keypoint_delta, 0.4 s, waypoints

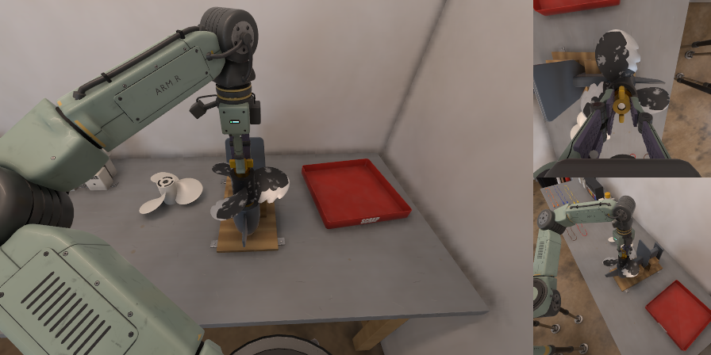R -59 307 405, 0 100 0, 4 0 -100, 24. Base. Head 9 41. Camera 596, 0 66 75, 100 0 0

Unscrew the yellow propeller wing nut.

R500500500484500489515500512 B500500500 E500500
